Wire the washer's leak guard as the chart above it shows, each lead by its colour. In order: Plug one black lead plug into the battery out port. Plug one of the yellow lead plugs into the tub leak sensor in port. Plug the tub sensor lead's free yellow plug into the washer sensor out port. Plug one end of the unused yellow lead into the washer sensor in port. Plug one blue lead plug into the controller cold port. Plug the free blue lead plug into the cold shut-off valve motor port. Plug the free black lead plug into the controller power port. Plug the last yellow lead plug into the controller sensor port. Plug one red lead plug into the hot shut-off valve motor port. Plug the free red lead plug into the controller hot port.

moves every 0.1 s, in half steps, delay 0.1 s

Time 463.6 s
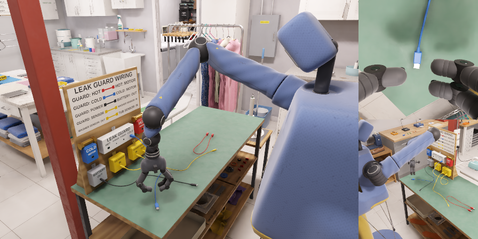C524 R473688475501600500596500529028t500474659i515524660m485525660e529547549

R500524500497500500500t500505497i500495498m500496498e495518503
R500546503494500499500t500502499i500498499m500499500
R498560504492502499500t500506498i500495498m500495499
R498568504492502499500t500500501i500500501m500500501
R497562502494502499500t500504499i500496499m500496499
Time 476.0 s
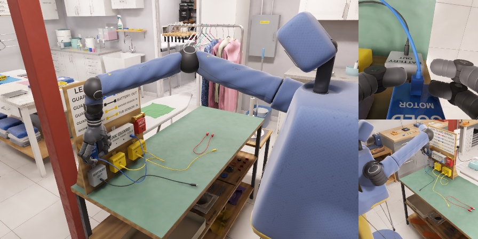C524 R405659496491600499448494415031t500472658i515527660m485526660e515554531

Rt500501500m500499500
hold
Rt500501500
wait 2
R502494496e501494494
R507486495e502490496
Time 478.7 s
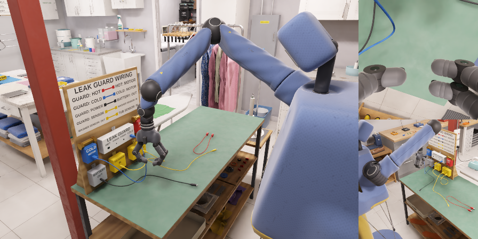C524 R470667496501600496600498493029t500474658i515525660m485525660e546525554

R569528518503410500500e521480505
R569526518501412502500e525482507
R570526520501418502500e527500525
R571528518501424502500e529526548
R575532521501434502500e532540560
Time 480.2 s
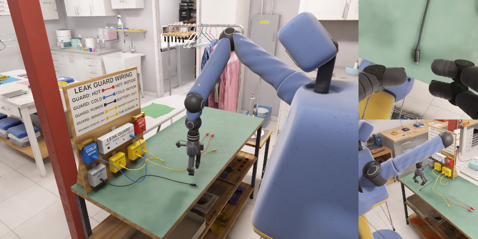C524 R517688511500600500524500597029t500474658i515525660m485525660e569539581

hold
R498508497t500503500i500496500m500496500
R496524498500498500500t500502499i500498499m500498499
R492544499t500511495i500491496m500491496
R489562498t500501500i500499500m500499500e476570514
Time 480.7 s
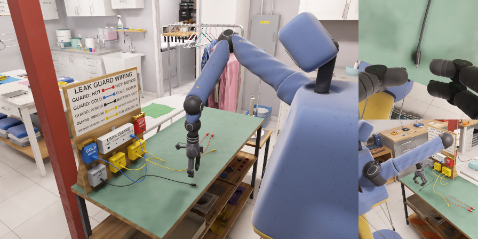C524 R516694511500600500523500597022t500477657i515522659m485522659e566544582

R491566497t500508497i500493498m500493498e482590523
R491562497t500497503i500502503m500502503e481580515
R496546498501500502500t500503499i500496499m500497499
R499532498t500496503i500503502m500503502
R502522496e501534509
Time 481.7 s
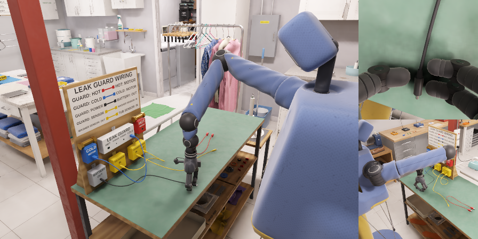C524 R514712511500600500523500597020t500478658i515520659m485520659e562568587

hold
Rm500500501
Rt500505501i500497501m500497501
Ri500496501m500496501
Rm500496500
Rt500503500i500495500m500495500
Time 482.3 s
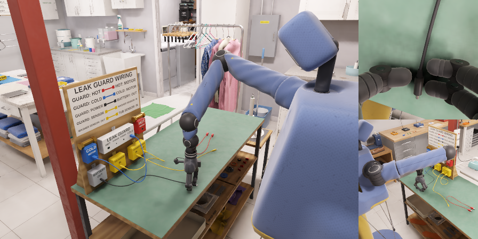C524 R514712511500600500523500597013t500482658i515518660m485518660e562568587

Rt500503500i500495500m500495500
hold
Rt500503501i500496501m500496501
Rt500498500i500496500m500501500
Ri500495500m500501500
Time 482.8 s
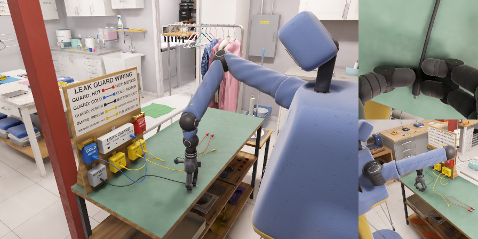C524 R514712511500600500523500597006t500485659i515513660m485514660e562568587

Ri500495500
hold
Ri500496501
Ri500496501
Ri500496501
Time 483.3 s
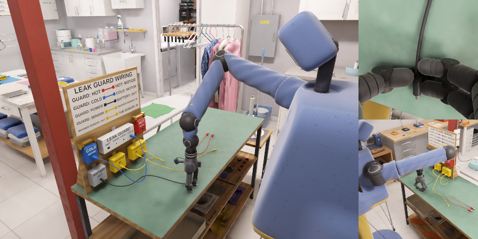C524 R514712511500600500523500597006t500483658i515508660m485514659e562568587

Ri500496501
Rt500505498i500497498m500497499
Rt500515492i500490494m500489495
Rt500524485i500483488m500481489
R500502497t500525483i500481487m500479488
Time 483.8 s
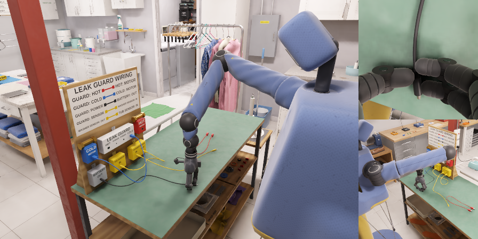C524 R514712511500600500523500597001t500486657i515505659m485514659e562568587

R500498497t500523484i500481487
R500496497m500479488
R500490497t500522485i500482488m500479489
R500482497t500519488i500484490m500482491
R500466497t500517489i500486491m500484492
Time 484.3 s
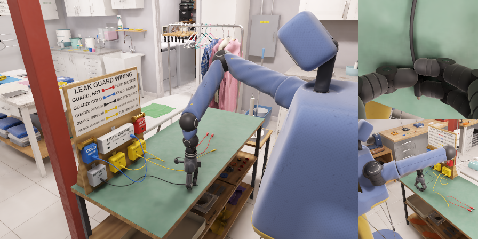C524 R514711511500600500523500597000t500488657i515504659m485513659e563566587

R500452497i500485491
R500450497
R500458497
R500476497
hold
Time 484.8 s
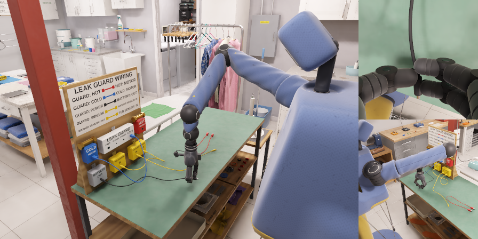C524 R514700511500600500523500597000t500487658i515504660m485513660e566559587

hold
R496486498500506500500
R490472500500514500500
R484452501500526500500
R478434503499538498500e522462500
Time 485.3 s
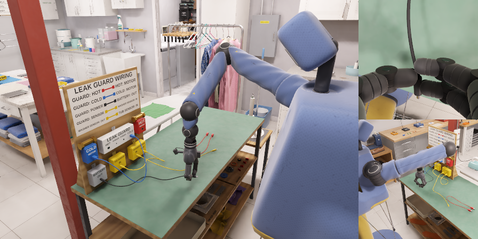C524 R513696511500600500531500595000t500487658i515504660m485513660e567556587

R472416505497548500500t500519488i500484490m500482491e529452499
R465404505498554501500t500521485i500482488m500480489e532450500
R463398506498556501500t500523483i500480486m500478487e530452498
R464400508498558501500t500525481i500479485m500477486e530456498
R463410506497558502500e527460496
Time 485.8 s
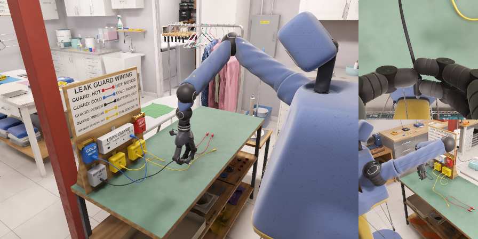C524 R504671513498600498572503569000t500487658i515504660m485513660e575542586

R463422506497560502500e519472496
R462442505498562501500e504486495
R460462506500564503500e494498495
R459482507500568503500e488506496
R456492507500570503500e481512497
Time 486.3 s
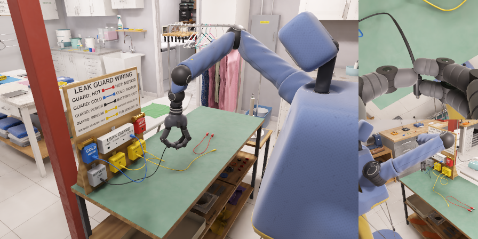C524 R493655516494600498599506516000t500488658i515503660m485513660e576537584

R456498507501570504500e477514494
R457500508501572504500e474512491
R459498507502570503500e470512489
R457498505503570505500e467492477
R457498505503570505500e466474465
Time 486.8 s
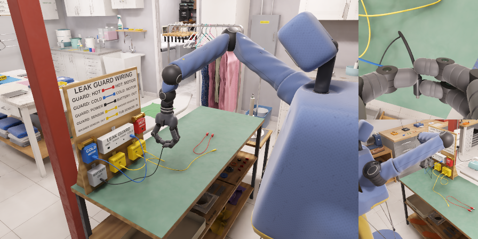C524 R481655519492600503587509451000t500488658i515503660m485513660e568538580

R456496507503572505500e463484468
R456498504504572502500e456484462
R456500507504572502500e454478454
R454496508505570504500e454490459
R456496507505570504500e455490456
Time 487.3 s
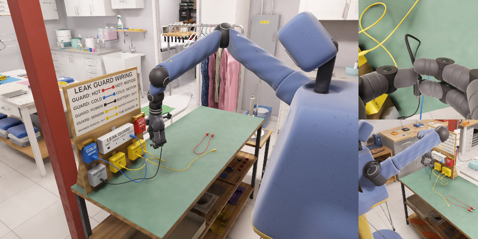C524 R468655522494599511535513407000t500488658i515503660m485513660e556532568

R456498507504572502500e451486447
R456496507506572501500e447494449
R456498507504570499500e447494445
R455500509504568499500e448502446
R455500512504560499500e452510453
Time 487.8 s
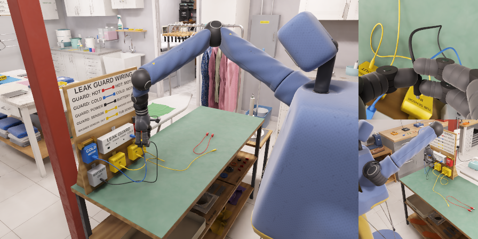C524 R456655524503599516469517406000t500488658i515503660m485513660e542529554

R456502514504550499500e454506452
R453504520503536500500e457510457
R452508522503520500500
R457510523503508500500
R464508522501502502500t500524482i500480486m500478487
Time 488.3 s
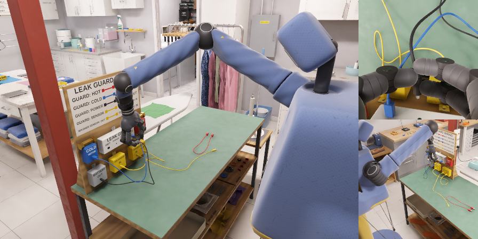C524 R443657530510598516438519424000t500488658i515503660m485513660e532533543

R476506514t500522484i500482487m500480488
R487502506t500519487i500484490m500482490
R496498501i500485490
hold
R500498497
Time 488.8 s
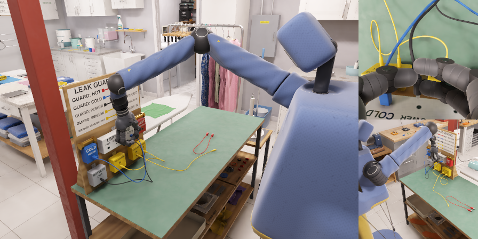C524 R438659534510598516438519424000t500487658i515503660m485513660e530535543

hold
hold
R496498498
R493496500
R490496502
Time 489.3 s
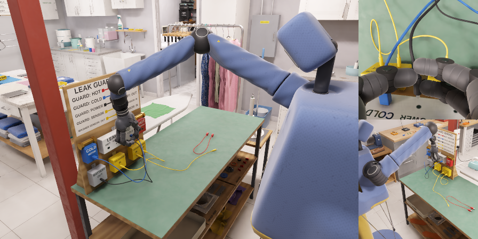C524 R438659534510598516438519424000t500487658i515503660m485513661e530536542

R488496504
R489498505
R489498505
R492498503
R496498501
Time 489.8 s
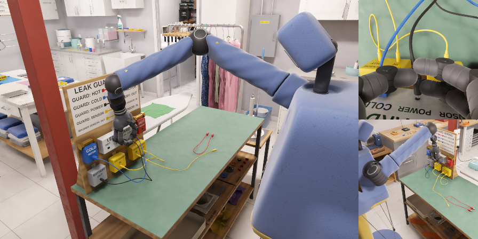C524 R434659536510598516438519424000t500487659i515503660m485512660e528537541

Rt500522485i500483488m500481489
R498498501t500524482i500481486m500479487
Rt500526480i500479484m500477485
hold
hold
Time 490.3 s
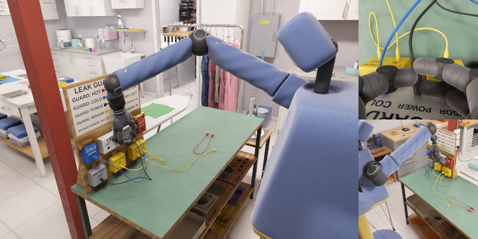C524 R434659536510598516438519424000t500488659i515503660m485512660e528537541

R496496501
R492496503
R491496504
R489496505
hold
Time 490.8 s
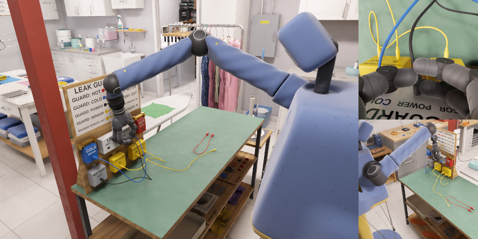C524 R433659537510598516438519424000t500487659i515503660m485512660e527538540

hold
R489496505
R486494508
R481494508e485506481
R480494509
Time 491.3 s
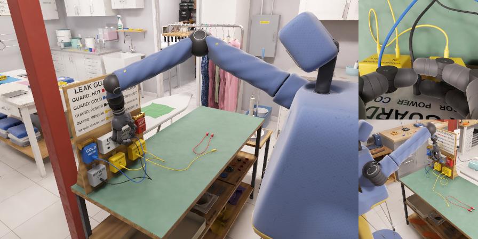C524 R433659537509598517439519423000t500487659i515503660m485512660e527538539

R478494510
hold
hold
R486494508
R491496504
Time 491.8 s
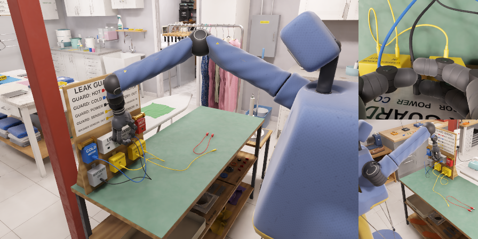C524 R433659537508598517439518423000t500487659i515503660m485512661e526538539

R497498500
R500498497
R500498497
hold
hold
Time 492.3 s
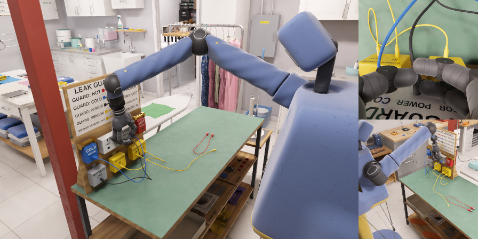C524 R433659537508598517439518423000t500487659i515503660m485512660e528537540

Rt500523482i500482487m500480487
Rt500510491i500497494m500492493
R500498497t500493499i500515499m500507498
Rt500487500i500519500m500512500
Rt500485501i500521501m500514501
Rt500489501i500513501m500513501
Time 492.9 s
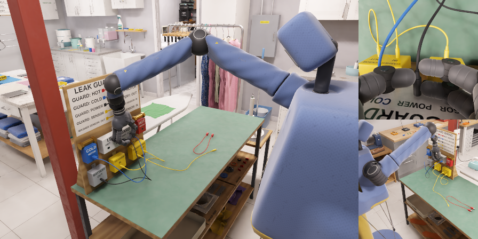C524 R433659537509598517438519423015t500480658i515516659m485518659e527537540

Rt500496501i500506501m500510501
Rt500501500i500501500
Ri500499500
R498496497t500501500m500502500
Rm500501500
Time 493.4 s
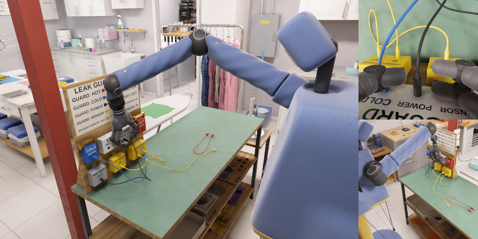C524 R433659537509598517439519423030t500474659i515525660m485528660e527537540

Rm500499500
hold
Rm500499500
Rm500499500
R498494497m500498500
R499490496
R503482493
R508474487m500499501
R520468479
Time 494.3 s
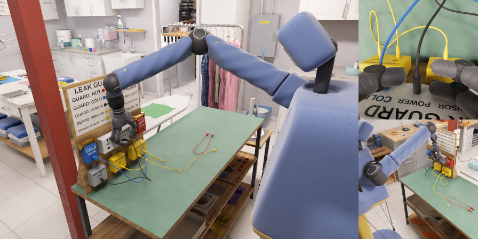C524 R433656536509598517438519424029t500474659i515525660m485525660e528535540

R534466469498502501500m500499500
R551470462e533474523
R568474457497502502500e540474533
R576484466496510501500e548484547
R582496484494520502500e550498558
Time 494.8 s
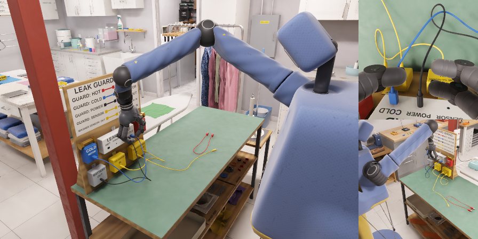C524 R449649527508599515435516426028t500474659i515525660m485524660e539527548

R585508509494534502500
R585520534496546501500e560508568
R586528550496554501500e565502565
R588530556496558501500e574516575
R590532559497558502500e581536585
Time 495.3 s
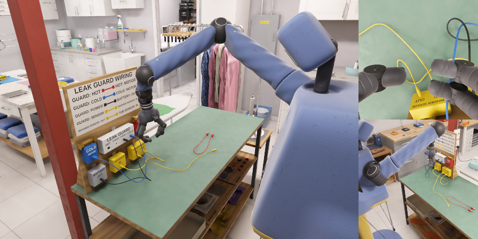C524 R472655536510599507409512459028t500474659i515525660m485524660e558528567

R588532560497558502500e586542584
R584530558498558504500e587542579
R584530558498558504500e593542574
R587530559500558503500e596542567
R587530559500558503500e598544561
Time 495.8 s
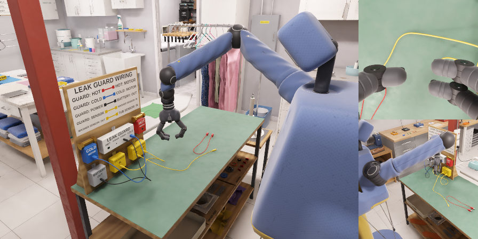C524 R496665553507600500401507514028t500474659i515525660m485524660e584538589

R587530559501558504500e605542556
R586530557501558504500e605544549
R585530555502554503500e606556548
R581528553501548502500e602560541
R577528551501542502500e594548530
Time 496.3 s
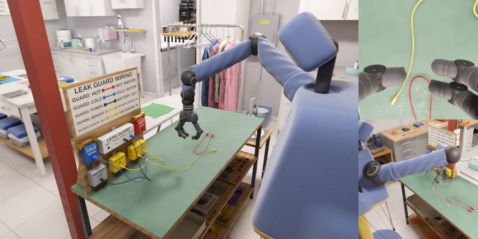C524 R519674570502600498422503562028t500474659i515525660m485524660e614551602

R576528549503536500500e588536521
R573526549503528500500e587534517
R569524547503522500500e585534514
R571524546503520500500e582534509
R570524544501520502500e581530504
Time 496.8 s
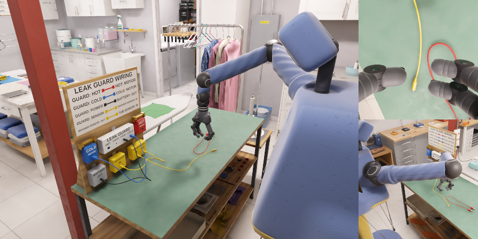C524 R540682584501600499441501581028t500474659i515525660m485524660e638560607

R564522543501518502500
R558520538502516499500
R544516528502512499500
R527510518502508499500
R517504510
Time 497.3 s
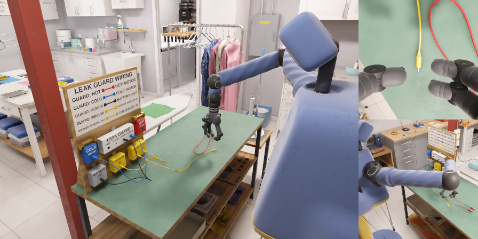C524 R553688594500600499452501588028t500474659i515525660m485524660e654567607

hold
hold
hold
R499508496501500502500m500499500
R498524494504498502500t500506497i500495498m500495498
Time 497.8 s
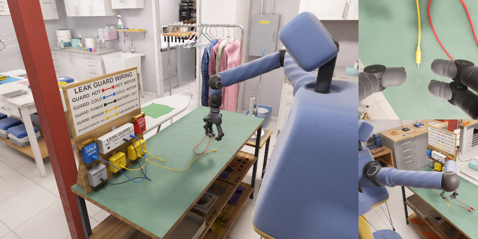C524 R554689594500600500453500588028t500474659i515525660m485524660e655568607

R497544492504494502500t500503500i500497500m500496500
R493560490504490502500t500506497i500495498m500495498e491544509
R494564492505490504500t500512494i500490496m500489495
R496560491505492504500t500501500i500499500m500498500e497548507
R499546491t500505499i500495499m500495499e499548506
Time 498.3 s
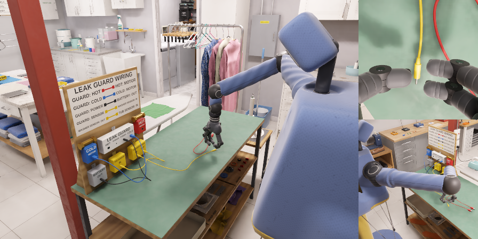C524 R553705593498600503446496584008t500485654i515516657m485515657e652577609

R501532494501498502500t500493504i500504503m500506503e502536503
R502520499i500503502m500505502
R502514499501500502500
R500510497t500498501
R500506497
